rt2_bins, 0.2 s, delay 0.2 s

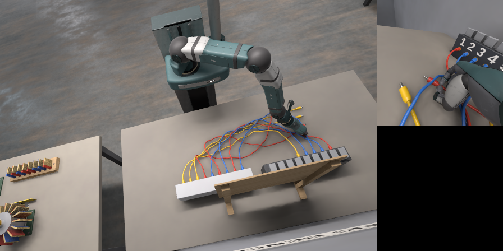R 354 542 815, -20 32 -93, 85 53 0, 0, tips 18 41 105, 19 57 107, 7 44 68. Base. Camera 799 75 2004, -45 -11 -89, 12 98 -18

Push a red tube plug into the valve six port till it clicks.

0 128 127 131 128 128 128 255 128 129 127 128 127 127 128 128 127 128 128 128
